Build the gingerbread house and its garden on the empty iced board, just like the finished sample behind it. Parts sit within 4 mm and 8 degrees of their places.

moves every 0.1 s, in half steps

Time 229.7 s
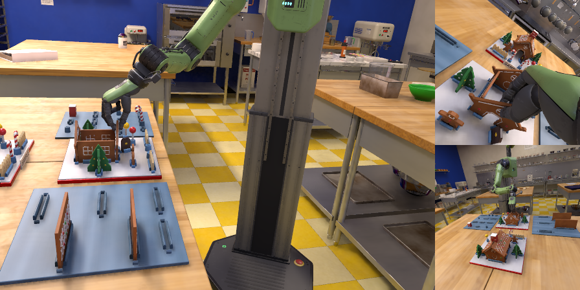C522 R430593503498600499404497473001t514537625i523553625m505552625r490543556e474550582

hold
Rt501517494i499494497m500489494
Rt500507498i499497499m500495498
Rt500499500i500501500m500501500
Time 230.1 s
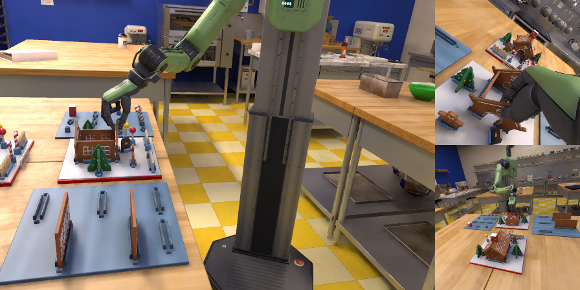C522 R429593502498600499404498473001t514537625i523553625m505552625r490543556e474550582

Rt500498500i500502500m500502500
Rt500497500i500503500m500503500
Rt500497500i500504500m500504500
Rt500492500i500510501m500511500r500499504
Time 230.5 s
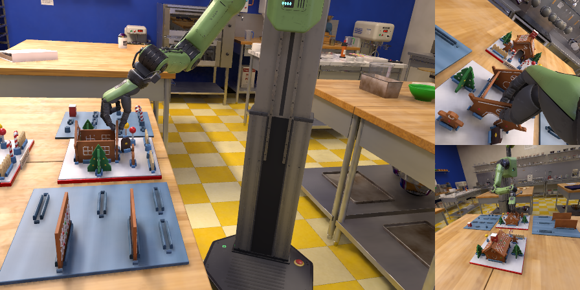C522 R429593502498600499404498474008t514533625i523557625m505556626r490543556e474550582

Rt501494499i500508500r500499505
Rt501496499m501507500r500499505
Ri500502500r500499505
Rr500499505
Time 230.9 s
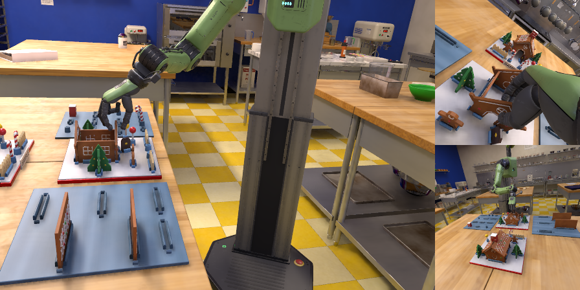C522 R429593502498600499404498474022t515528624i523564625m506565626r490542562e474550582

R500488500500500502500r500499504
R502470498502500502500r500499502
R502458500501500504500t500501500
R500452502503502505500
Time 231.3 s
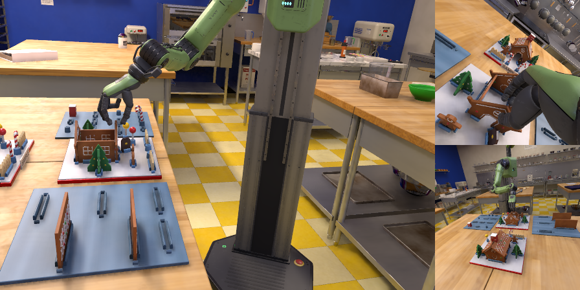C522 R429588502496600499404496473023t515528624i523565626m506566626r490540566e472549582

R495462517507506504500
R487474534514510503500
R479484553520516502500
R472488568526520503500
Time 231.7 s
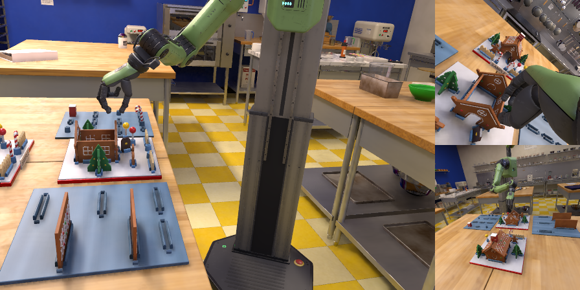C522 R427582510494599509402496480022t515529624i523565626m506566626r490540566e469546583

R469490575528522503500
R469492577528522503500
R469492575526522503500
R470492572524522505500
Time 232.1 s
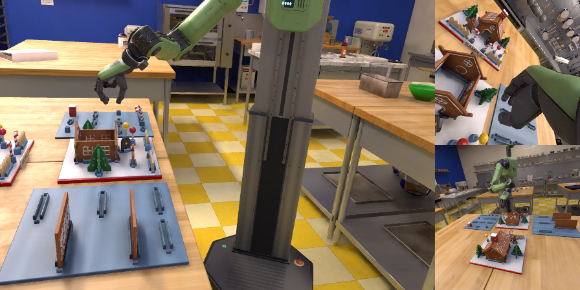C522 R420580527495596529400496496022t515529624i523565626m506566626r490540566e464542586

R474494558520518504500
R484496542514512503500
R491496523508506502500
hold
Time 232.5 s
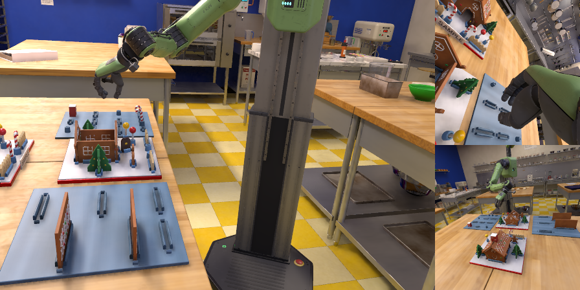C522 R416579536496592539400494505022t515529624i523565626m506566626r490540566e461539588

hold
hold
R500500500 B500500502
B500500511
B500500526
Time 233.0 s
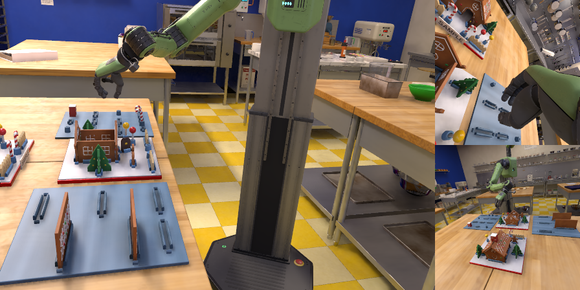C522 R417579535496592539400494504022t515529624i523565626m506566626r490540566e461539587

B500500541
R503498494 B500500554
B500500563
B500500570
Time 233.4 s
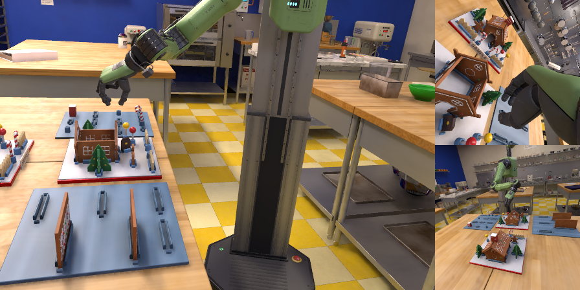C522 R427578512490592538401494489022t515529624i523565626m506566626r490540566e463539571

B500500573
B500500573
B500500569
B500500561
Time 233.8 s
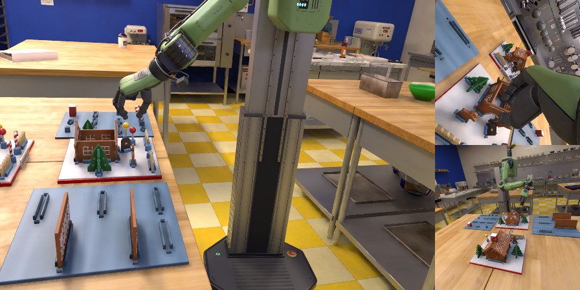C522 R447578484482592535405494468022t515529624i523565626m506566626r490540566e469539549

B500500552
B500500540
R500500502 B500500525
B501500510
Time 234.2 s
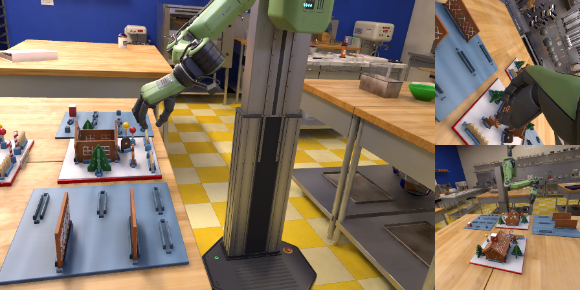C522 R461578470478592533410494456022t515529624i523565626m506566626r490540566e475539537

R498502502 B505500501
B513500499
B524500499
B534500500
